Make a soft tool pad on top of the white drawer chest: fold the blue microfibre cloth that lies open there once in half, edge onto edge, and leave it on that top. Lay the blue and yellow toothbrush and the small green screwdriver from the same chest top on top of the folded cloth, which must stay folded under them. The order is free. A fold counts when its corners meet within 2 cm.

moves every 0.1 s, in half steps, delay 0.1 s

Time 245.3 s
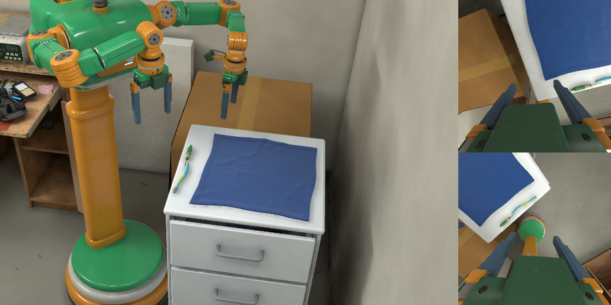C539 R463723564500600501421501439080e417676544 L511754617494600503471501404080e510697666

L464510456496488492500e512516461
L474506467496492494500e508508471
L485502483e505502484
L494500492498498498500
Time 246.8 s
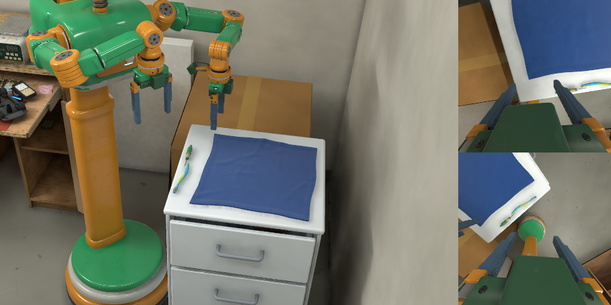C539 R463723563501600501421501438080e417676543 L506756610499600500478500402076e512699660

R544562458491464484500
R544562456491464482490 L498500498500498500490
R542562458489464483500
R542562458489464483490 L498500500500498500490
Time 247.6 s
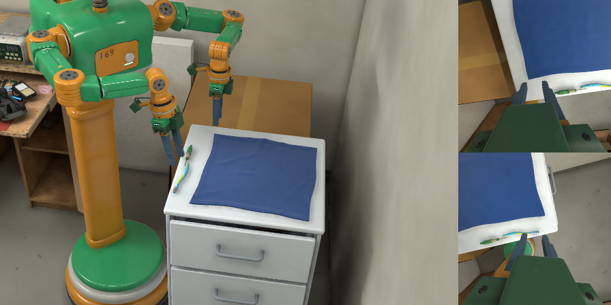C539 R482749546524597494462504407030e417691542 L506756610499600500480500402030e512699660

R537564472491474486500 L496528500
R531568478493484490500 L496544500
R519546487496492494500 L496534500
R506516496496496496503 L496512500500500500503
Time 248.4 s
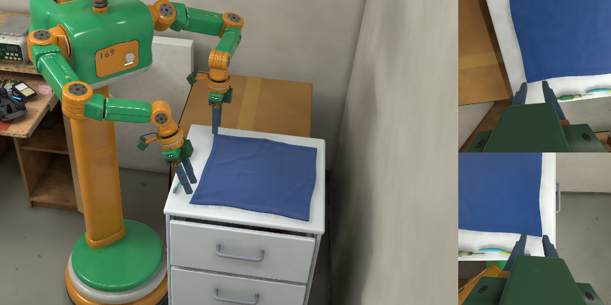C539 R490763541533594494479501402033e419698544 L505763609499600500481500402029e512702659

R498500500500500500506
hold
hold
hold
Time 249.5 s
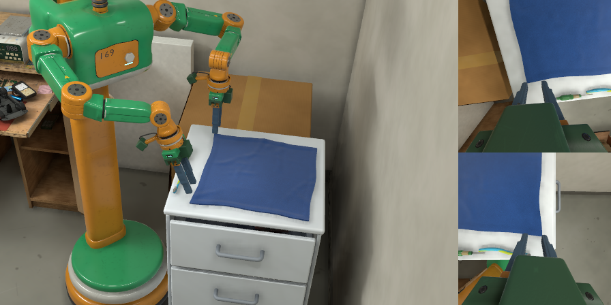C539 R489763541533594494479501402029e419698544 L505763609499600500481500402029e512702659

R508518500 L504518502498498498500
R520534497498502498500 L508538504
R520538497 L506542504
R512530499 L502530502
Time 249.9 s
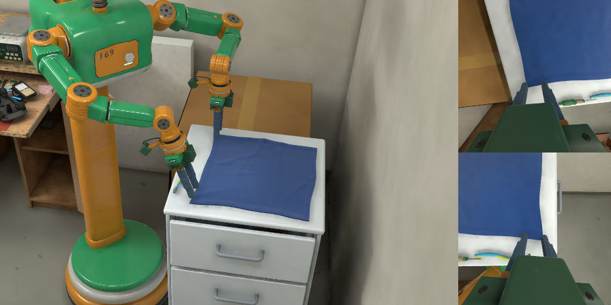C539 R493769540533594493478501402029e422701548 L507770610499600500482500402029e511703660

R504516500 L498514502
L496504500
hold
hold
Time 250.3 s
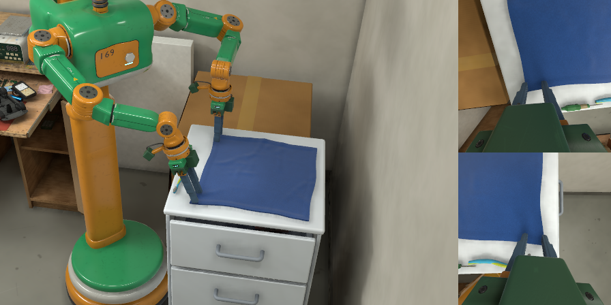C539 R494771540533594493478500402029e423702549 L507772610499600500482499402029e511704660

hold
R498502500 L498502502
R500504500 L498504502
R500504500 L498504500
R498504502 L496504500
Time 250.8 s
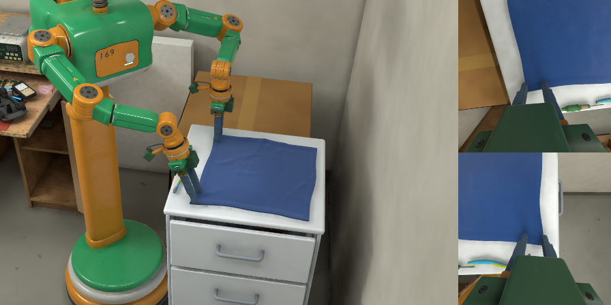C539 R494771540534594493478500402029e424703550 L507772610499600500482499402029e511704660

R498504500 L496506500
R498506500 L498506500
L498506500
R498506500500500500492 L498506500500500500492
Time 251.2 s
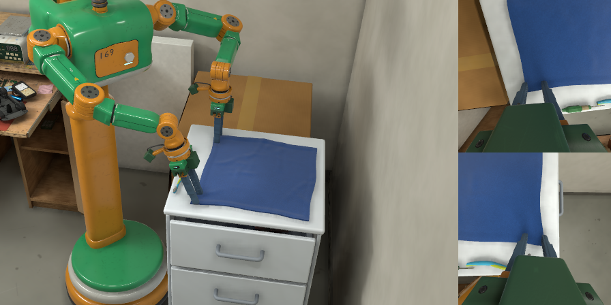C539 R494772540534594493478500402029e424703550 L507773610500600499482499402029e511704660

R498506502
R498506502500500500496 L498506498502500500497
hold
R498506500500500502494 L498504496502500500493
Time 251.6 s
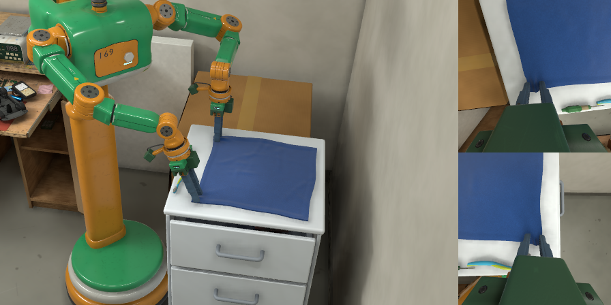C539 R494772540534594493479501402018e424703550 L507773610500600500482500402019e511705659

R500506502 L498506496
R500506502500500500496 L498506498500500500497
R498506502 L498504498
R498506502500500500497 L498506498500500500496
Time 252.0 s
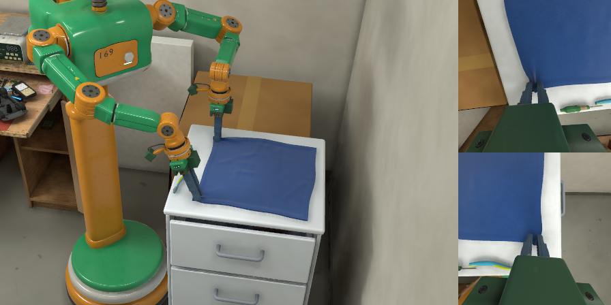C539 R495772541534594493479501402009e425703551 L507773609500600499482499402010e511705659

L498506496
R498506502
R498506502 L498504498
R498506502
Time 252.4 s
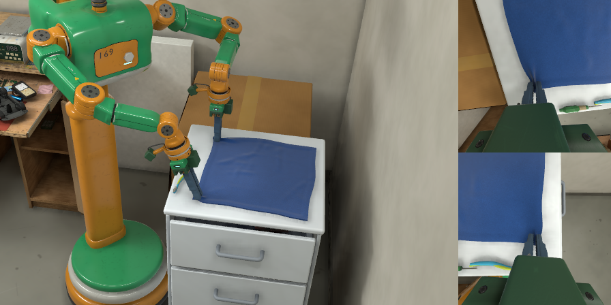C539 R495772542534594493479501402005e425703551 L507773608500600499482499402005e511706658

L500506498
hold
hold
R498498500500500502500 L498496498
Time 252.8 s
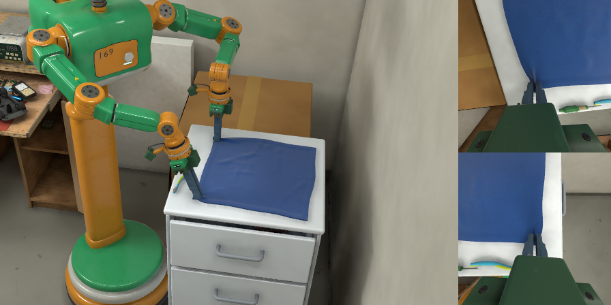C539 R495772542534594493479501402004e425703551 L506773608500600499482499402005e511706658

R498490500500498504500 L498486498502502502500
R498482502 L498480500
R494472502 L496472502
R492450502498500494500 L494452504498500496500
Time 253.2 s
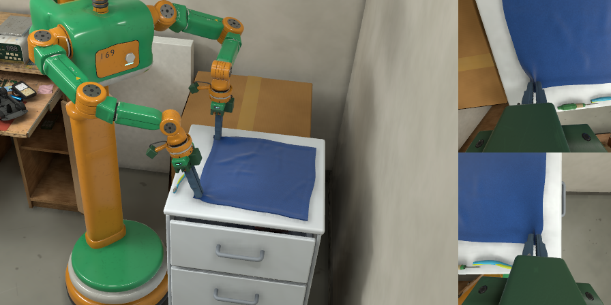C539 R495769542532594494479501402004e425701550 L507769608499600500481500402005e511704658

R492426502497500490500 L494428502494500492500
R492408502497500488500 L494408502491500490500
R492400502499500488500 L494400504493500490500
R494396504499500488500 L494394502494500492500
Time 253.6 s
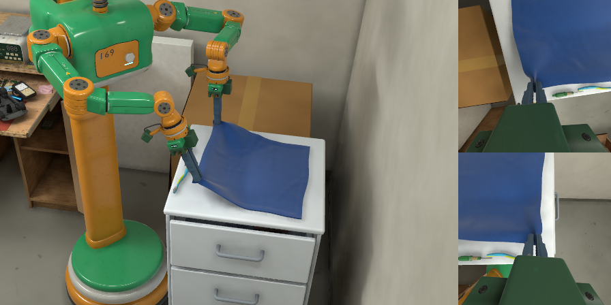C539 R494751542540591492479500402004e419693543 L506751608505600495481496402005e512698661

R496396506497500488500 L494392500494500492500
R494396506497500488500 L494394502494500492500e509466479
R492396504497500488500e488474495 L492398502493500490500e509458481
R490396503499500488500e482460495 L490398503493500490500e509452479
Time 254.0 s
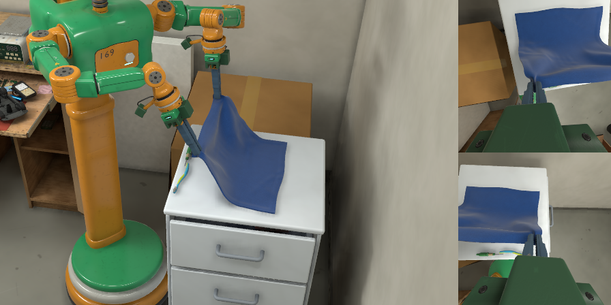C539 R493729543548587490479500402004e414684540 L505728609512599489481491402005e514690658

R488404501499500490500e482450499 L488404503494500492500e505444482
R488414503498500492500 L488414503496500494500e500442492
R486422505498500492500 L488426503496500496500e492438498
R484428505500500494500 L486432503496500496500e486438503
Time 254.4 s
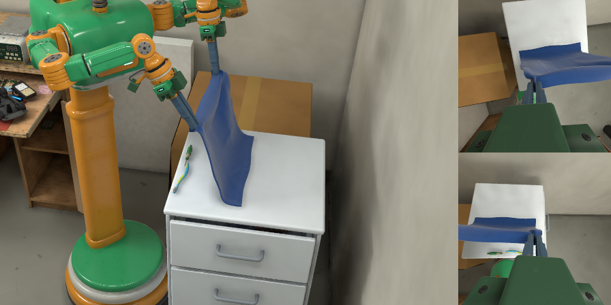C539 R491710544553584489479500402004e411675540 L503710609516597485480488403005e513678656

R482430503500500494500 L484432503496500496500e484442503
R482434503500500494500 L482432503496500496500e478440503
R484436505500498494500 L480432501498500496500e476440503
R490456505 L486454501e482460503
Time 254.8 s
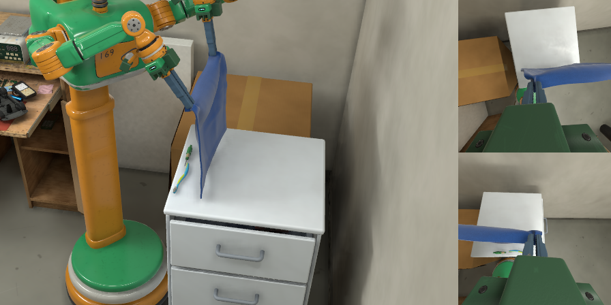C539 R488696545556582489480501402004e409668541 L500696610519597482480486403004e509665657

R494482502 L492480500
L498496500498500500500
hold
hold
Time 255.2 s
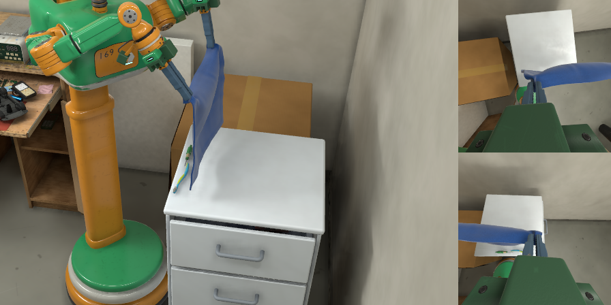C539 R488694545557582489480501402004e409667542 L500693610519596482480486403004e508663658

hold
L494500500
L494500500
L494500500
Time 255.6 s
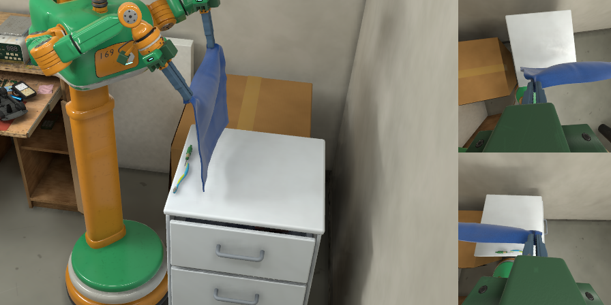C539 R488694545557582489480501402004e408667542 L500693610519596481480485403004e508663658

hold
hold
hold
hold
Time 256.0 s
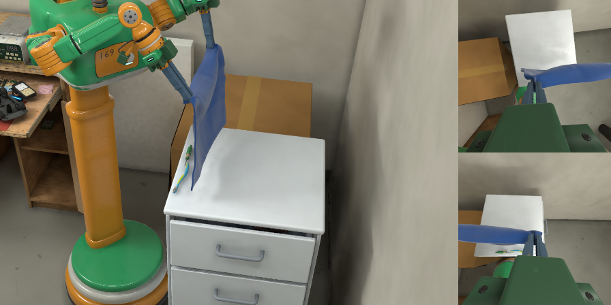C539 R488694545557582489480501402004e408667542 L500693610519596481480485403004e508663657

hold
hold
hold
hold
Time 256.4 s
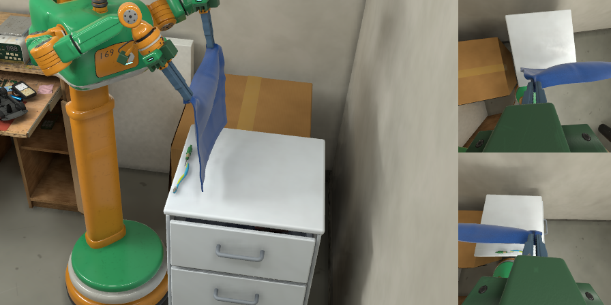C539 R488694545557582489480501402004e408667542 L500693610519596481480485403004e508663657

hold
hold
hold
hold
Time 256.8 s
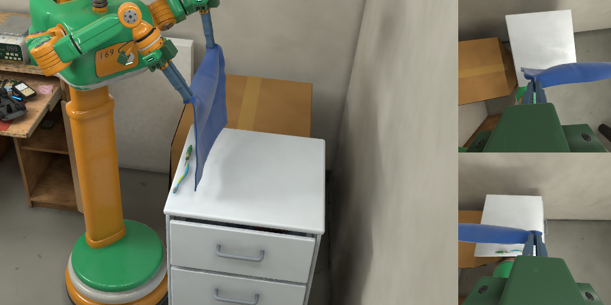C539 R488694545557582489480501402004e408667542 L500693610519596481480485403004e508663657

hold
hold
hold
hold
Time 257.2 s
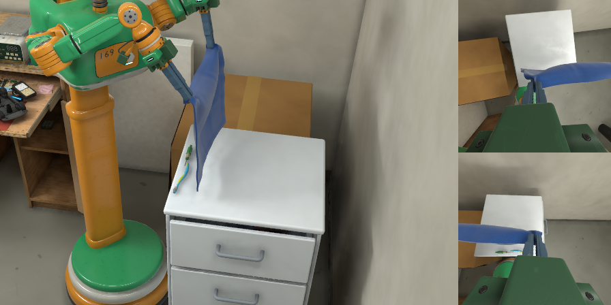C539 R488694545557582489480501402004e408667542 L500693610519596481480485403004e508663657

hold
hold
hold
hold
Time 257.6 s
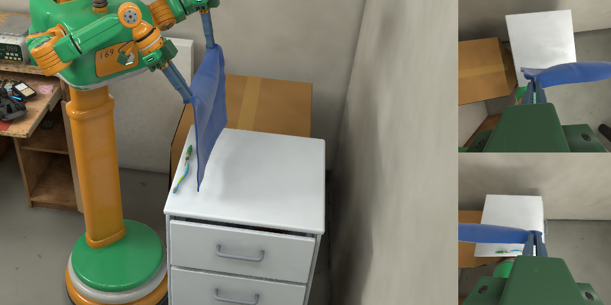C539 R488694545557582489480501402004e408667542 L500693610519596481480485403004e508663657

hold
hold
hold
hold
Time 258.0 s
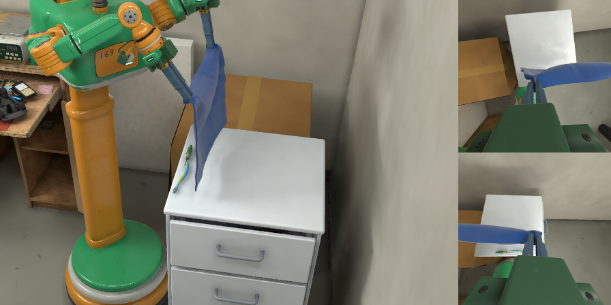C539 R488694545557582489480501402004e408667542 L500693610519596481480485403004e508663657

hold
hold
hold
hold
hold
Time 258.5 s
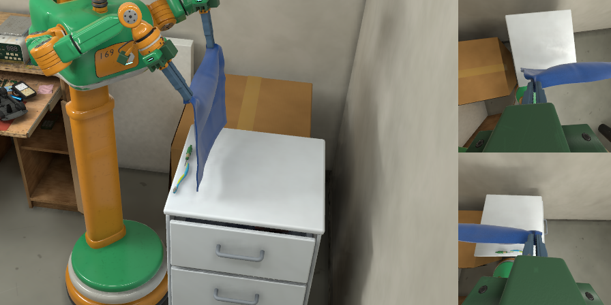C539 R488694545557582489480501402004e408667542 L500693610519596481480485403004e508663657

hold
hold
R534518492496502496500 L536520492502500502500e504514508
R571538484492504492500 L577540484504500504500e511532513
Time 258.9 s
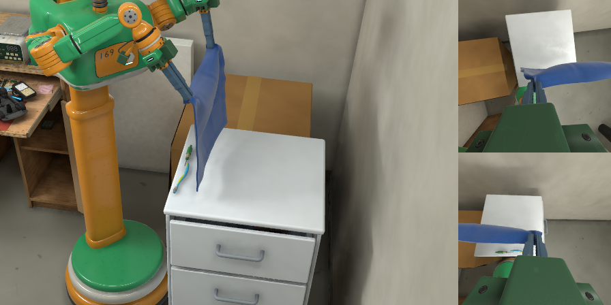C539 R490695544557581488479500402004e410668542 L502695609519597482480486403004e509664658

R593550481492504492500 L599550483504500504500
R595550483492502492500 L599550483502500502500
R581552486491502490500 L587554485502498500500
R567556488489502489500 L571562488504498500500
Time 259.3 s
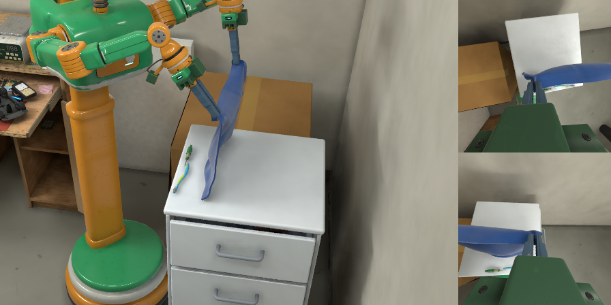C539 R510706540560578483478496403004e423674549 L523706605514598485481488403005e511671659

R549566489489502489500 L554570491504500500500
R538576490491504488500 L542576492502500500500
R534580492491504488500 L536578496502500502500
R534578494491502490500 L534578498504500502500
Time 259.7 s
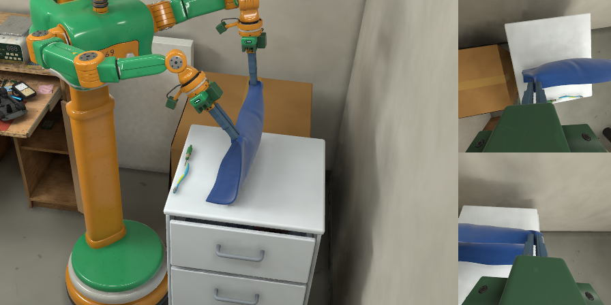C539 R519721538565572476475491404004e429683552 L533722603511599488481490402005e513677658

R534578496491502490500 L534578498504500502500
R530570496491502490500 L530570496502500502500
R516544497 L518544497
R502516500 L504516500
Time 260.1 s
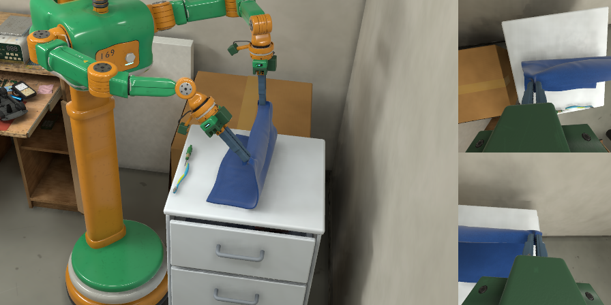C539 R527735537568567472474488404004e433691557 L539736602509599491481492402004e514681656

R494502500498500500500 L496500500500500498500
hold
hold
hold
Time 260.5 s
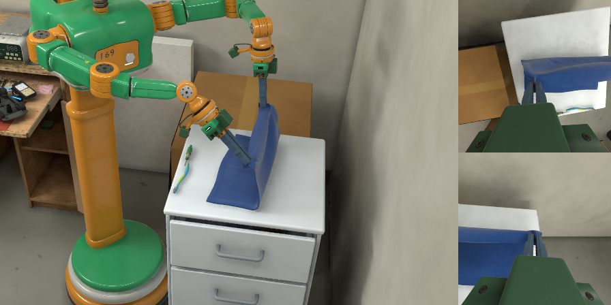C539 R526735537568567472474487404004e434692558 L539736602510599491481492402004e514681656

hold
R494498502 L498500502
L498500500
hold
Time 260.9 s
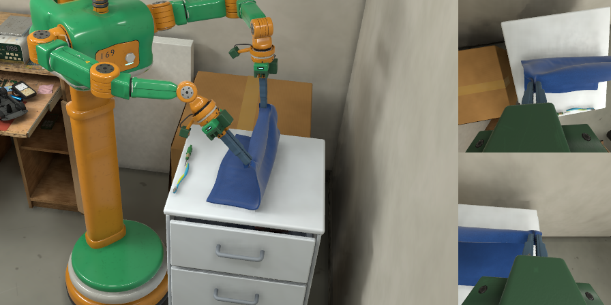C539 R526735537568567472474487404004e434692558 L539736602510599491481492402004e514681655

L498498500
hold
hold
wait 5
R477534511509504510500 L485534513504502506500
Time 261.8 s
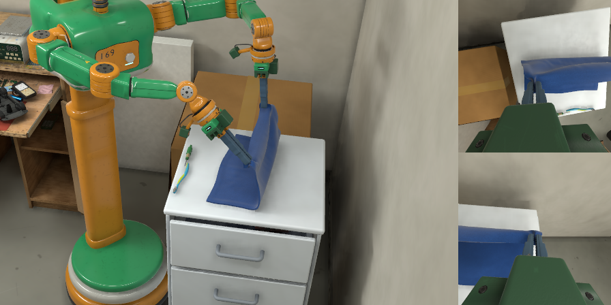C539 R526735537568567472474487404004e434692558 L540736602510599491481492402004e514681655

R457570522515506521500 L471568524511506509500
R443586523515506525500 L453584525511508509500
R437584519513504523500 L441582519509506510500
R437582515513504519500 L443580515506506508500
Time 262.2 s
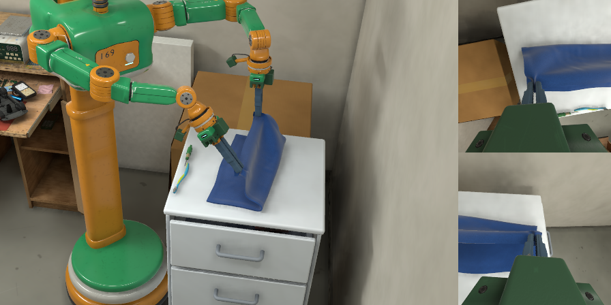C539 R519749541558578476472492404004e432696556 L533750606504600496477497403004e514685657

R445578513511504517500 L451576513506504508500e501516490
R464550508507502512500 L470548508504502506500e503508490
R484518505 L488518505e502502496
Le500500500
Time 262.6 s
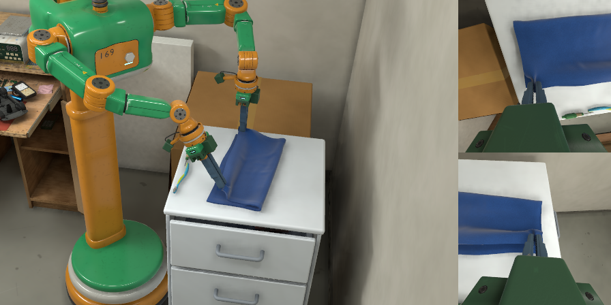C539 R510762543550585480471495405004e430700555 L525763608499600500475500403004e514687656

hold
L496498500
hold
hold
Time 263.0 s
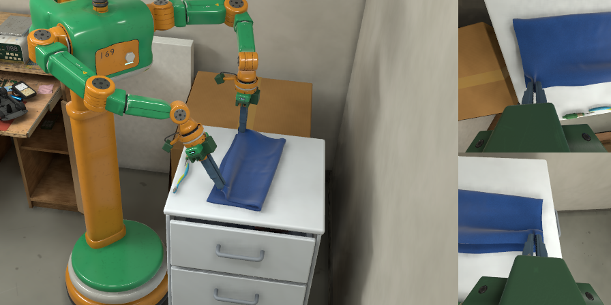C539 R510762543549585481471495404004e430700555 L525763608499600500475500403004e514687656

R496498500
hold
hold
R488512501 L490512503500502500500
R484528503500500500504 L484526503500502500504
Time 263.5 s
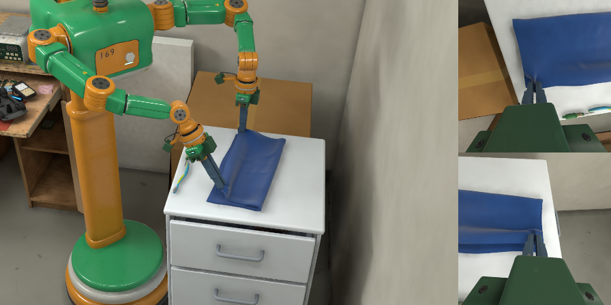C539 R510763543549585481471495405004e429701555 L525764608499600500475500403004e514688656

R484530503 L484528503
R486524503502502502514 L486522503500500500516
hold
R494502502500500500500
